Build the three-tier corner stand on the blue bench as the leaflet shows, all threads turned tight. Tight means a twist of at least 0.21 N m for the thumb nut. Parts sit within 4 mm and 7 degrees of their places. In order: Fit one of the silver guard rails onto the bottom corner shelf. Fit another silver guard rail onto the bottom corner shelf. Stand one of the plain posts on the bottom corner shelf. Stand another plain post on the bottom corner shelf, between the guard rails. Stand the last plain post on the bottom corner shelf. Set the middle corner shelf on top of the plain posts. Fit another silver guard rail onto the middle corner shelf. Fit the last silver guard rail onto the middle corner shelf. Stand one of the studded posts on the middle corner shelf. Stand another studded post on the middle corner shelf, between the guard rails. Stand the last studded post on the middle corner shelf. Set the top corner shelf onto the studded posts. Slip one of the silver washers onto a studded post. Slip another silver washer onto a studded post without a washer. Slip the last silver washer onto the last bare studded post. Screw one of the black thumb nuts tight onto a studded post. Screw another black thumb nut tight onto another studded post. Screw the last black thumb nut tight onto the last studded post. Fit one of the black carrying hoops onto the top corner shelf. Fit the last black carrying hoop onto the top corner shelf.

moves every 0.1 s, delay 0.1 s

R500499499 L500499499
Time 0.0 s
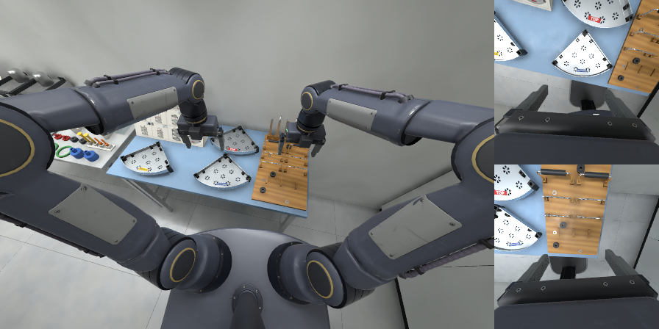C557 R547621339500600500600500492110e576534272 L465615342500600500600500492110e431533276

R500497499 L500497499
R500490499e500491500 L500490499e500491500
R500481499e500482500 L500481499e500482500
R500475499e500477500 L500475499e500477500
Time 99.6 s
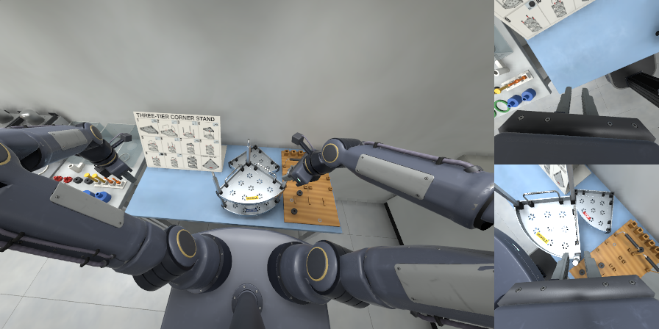C557 R538626320468591527564500576028e582532244 L390641324500600500582500443019e420535269

R520447485
R519451491499500499500e486503469
R515463502498501498492
R508484520497503497500
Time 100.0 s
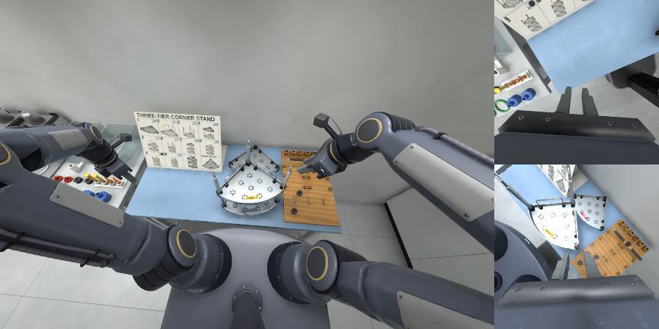C557 R545605317468591527565500576028e576534226 L390641324500600500582500443019e420535269

R501505535497503497500
R496522545496504496500
R492532549496504496500
R490536551497504496500
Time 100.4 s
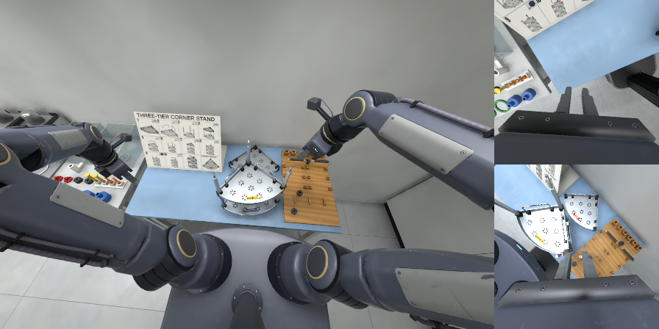C557 R545609332475594523568500573020e581532242 L390641324500600500582500443019e420535269

R490536550497504496500
R490536549497504496500
R489537548497504496500
R489540548498504496500
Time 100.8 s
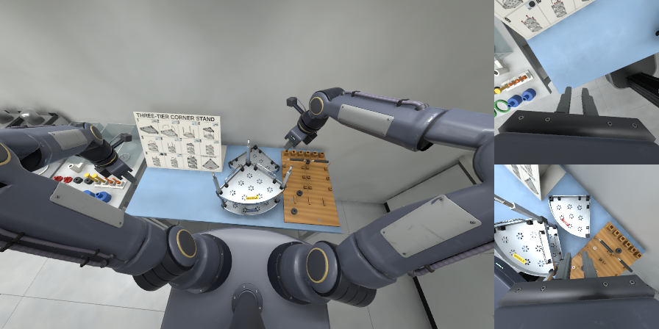C557 R541624353481596519572501569020e587539273 L390641324500600500582500443019e420535269

R490542546498504497500
R491545541498503497500
R490549537498503497500
R490553532498502498500
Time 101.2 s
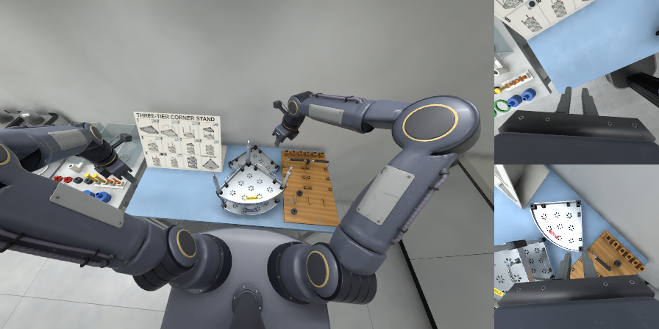C557 R537643372486598515576500566020e582551299 L390641324500600500582500443019e421535269

R492555527499502499500
R493558522500501499500
R493555516501501499500
R495544509
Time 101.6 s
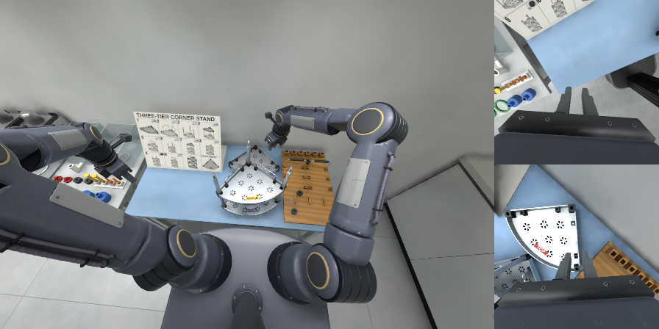C557 R533667382489599513577501564020e575566316 L390641324500600500582500443019e421535268

R497532504
R499517502
hold
R501500499500500500500
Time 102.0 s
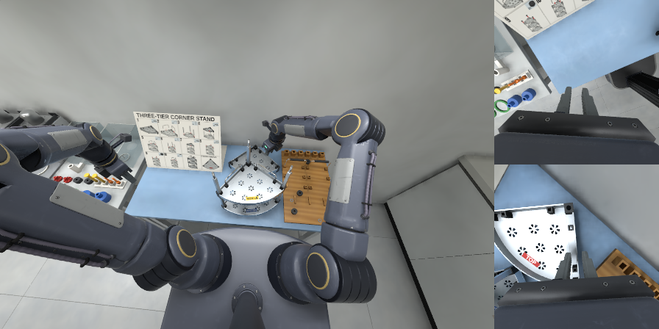C557 R532679384489598514577500563020e572575322 L390641324500600500582500443019e421535268

hold
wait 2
R499510501
R498521502
R498524501
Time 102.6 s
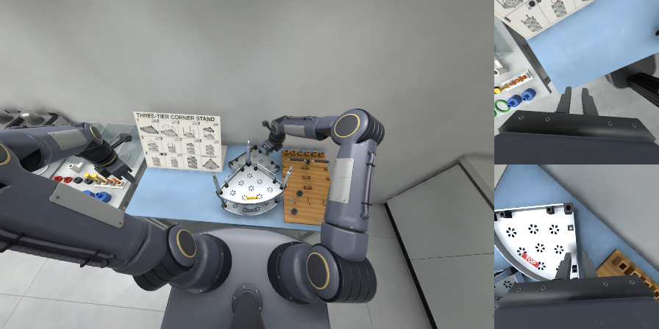C557 R532680385489598513577500563020e571576323 L390641324500600500582500443019e421535269

R499519501
R499512500
R500507500
R500503500
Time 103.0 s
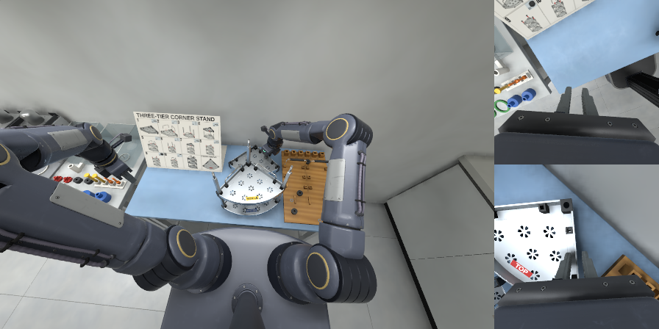C557 R531689385489599513577500563020e569582325 L390641324500600500582500443019e421535268

hold
hold
R501499499500500500480
hold
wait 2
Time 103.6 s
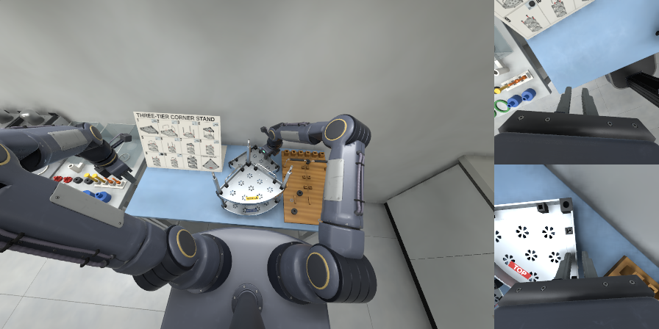C557 R531690386489599513577500563020e569582326 L390641324500600500582500443019e421535268

hold
hold
R500490499
R500474499e506488494
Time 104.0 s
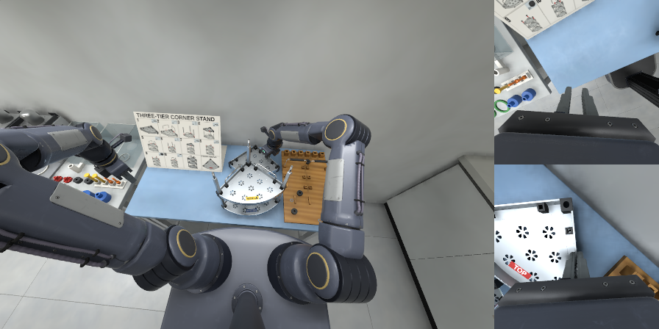C557 R531689385489599513577500563002e569582326 L390641324500600500582500443019e421535268

R500457500
R500447499
R500442499
R500443499
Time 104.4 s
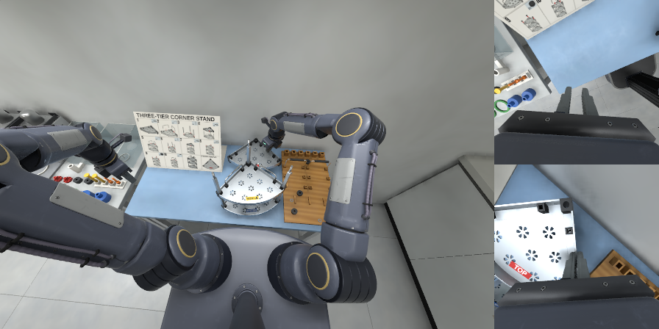C557 R531672386490599514577499564002e571574321 L390641324500600500582500443019e421535268

R501443499
R500444499
R500442499
R500444499
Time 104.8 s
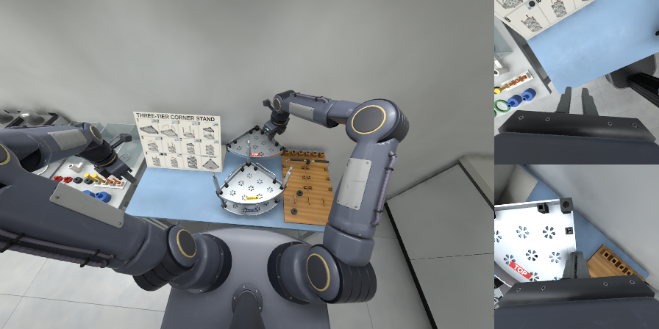C557 R531648386490599513577499564002e572563314 L390641324500600500582500443019e421535268

R501444500
R500445499
R500444499
R500444499
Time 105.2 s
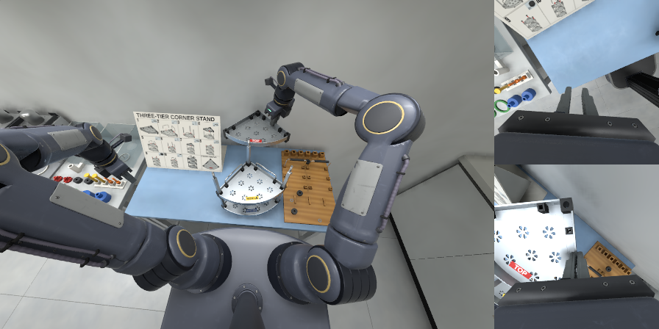C557 R531625386490599513577499564002e571556308 L390641324500600500582500443019e421535268

R501444499
R500443498
R499447492500500501500
R498451482500498501500e499491490
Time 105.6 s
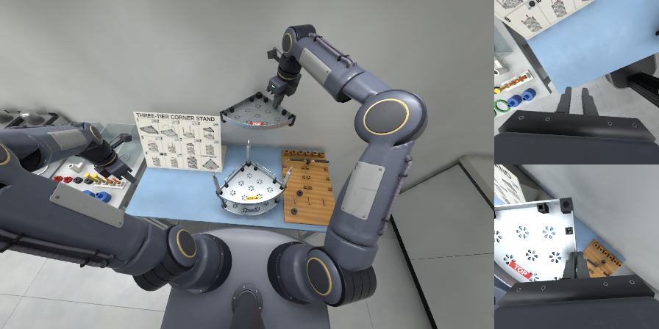C557 R530602385489599513577500564002e568552306 L390641324500600500582500443019e421535268

R496463469500497501500
R494482456500496501500
R492497448500495500500
R492505444499494500500
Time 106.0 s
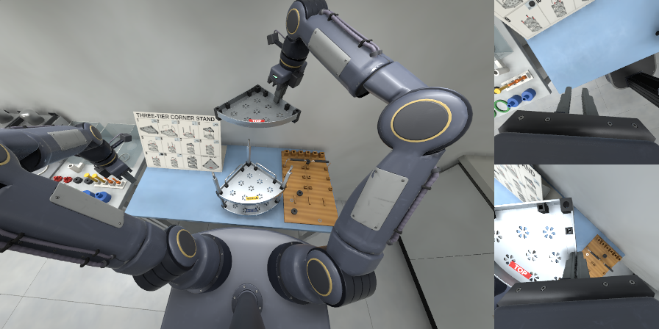C557 R528590371489598514574499567002e570545297 L390641324500600500582500443019e421535268

R492509445499494501500
R492511446499494502500
R492513448499494501500
R493513452499495501500
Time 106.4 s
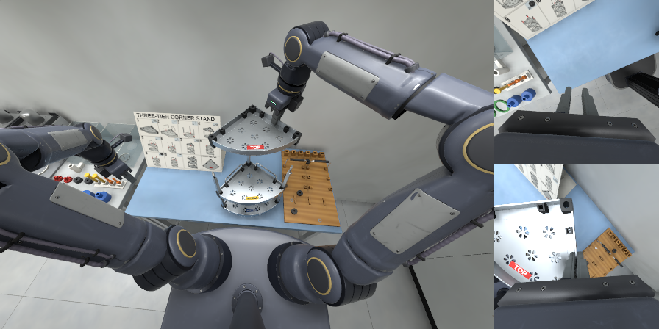C557 R524594349488598513568499573002e577537280 L390641324500600500582500443019e421535269

R495514464499496501500
R497516480
R499514492
hold
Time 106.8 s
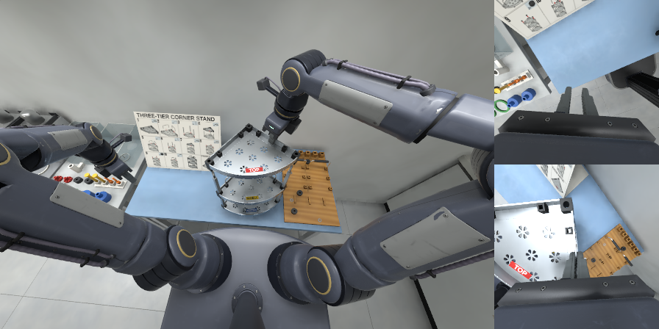C557 R522601337487598512564499576002e580534270 L390641324500600500582500443019e421535269

hold
hold
R500498499499500501500
R500499499
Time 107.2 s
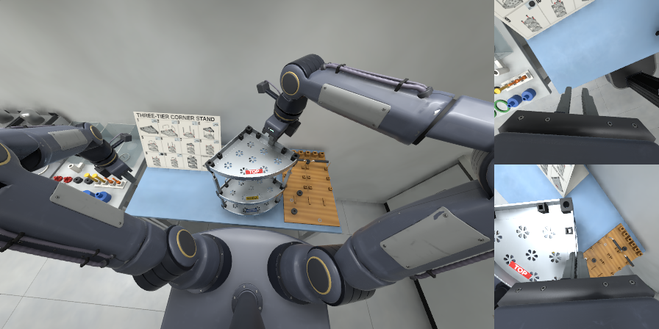C557 R522602337487599512564499576002e580534270 L390641324500600500582500443019e421535269

R501503499499500502500
R501506498499500502500
R501507498
R500508498498500501500
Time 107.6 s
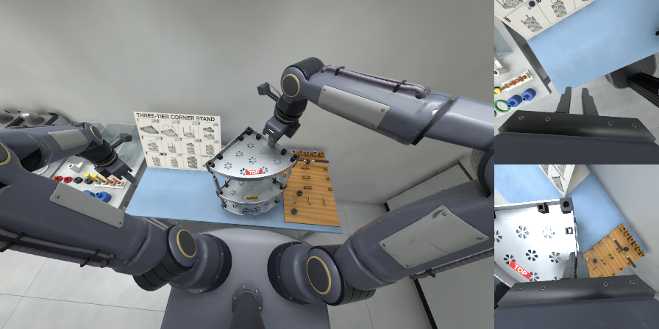C557 R522604337486598511564501576002e580535270 L390641324500600500582500443019e421535269

R500510499
R500512499
R501514499
R501515498
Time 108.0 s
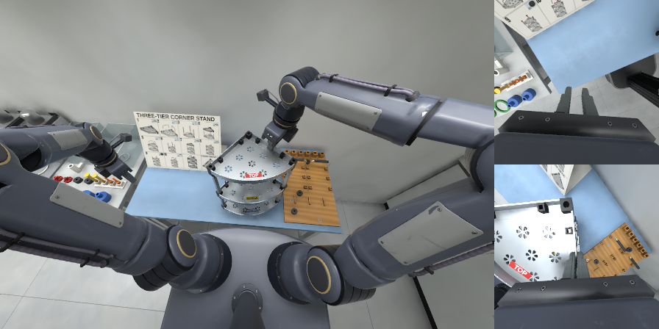C557 R522609337486599509565502576002e580535272 L390641324500600500582500443019e421535269

R501517498500499501500
R500516499
R500516499
R500515499
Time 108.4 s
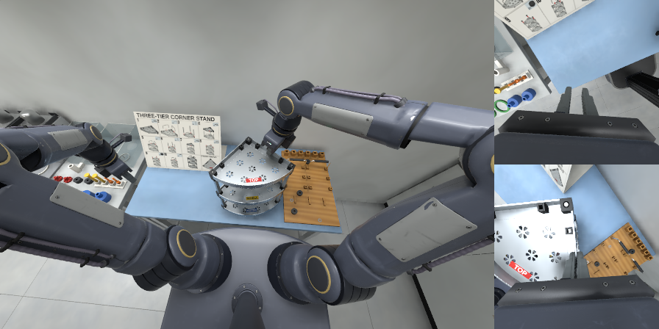C557 R522617337486599510564502577002e580536274 L390641324500600500582500443019e421535269

R501508498
R501502498
hold
hold
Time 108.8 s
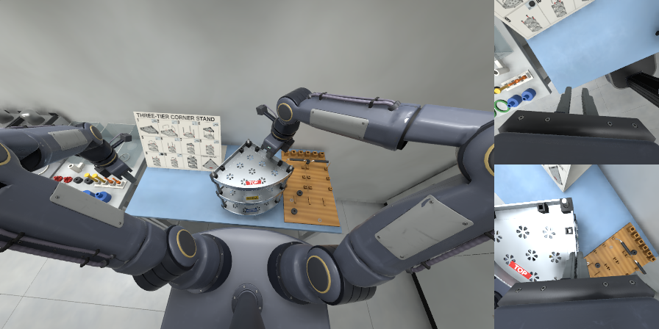C557 R522620337486598510564502577002e580536275 L390641324500600500582500443019e421535269

R500501499500500500517
hold
hold
hold
R501498498
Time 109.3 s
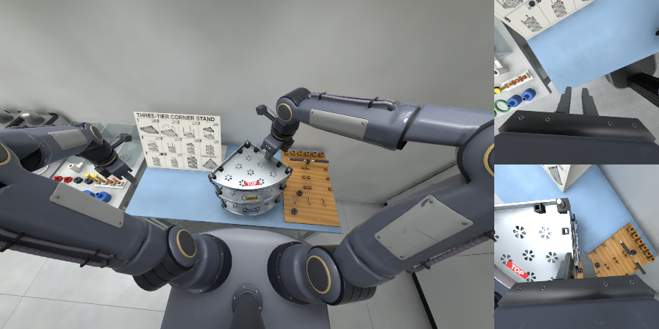C557 R522620337486598510564501577019e580536275 L390641324500600500582500443019e421535269

R503485497
R507469495
R516457491500497500500
R527457487499493499500
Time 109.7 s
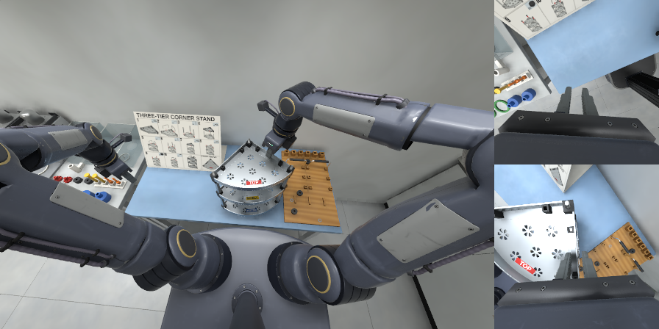C557 R523614336486598510564502577019e580535272 L390641324500600500582500443019e421535269

R540470483499488498500
R550487480499485497500
R554505480498483496500
R551518481498483496500
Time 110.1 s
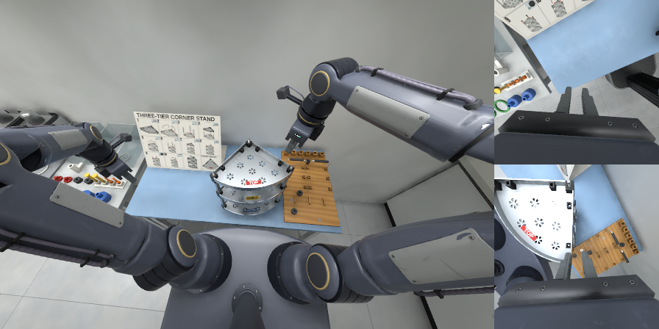C557 R539601330487599507551501586019e583533257 L390641324500600500582500443019e421535269

R541534484499485497500
R531546487500488497500
R520554492500492498500
R512557495500495499500
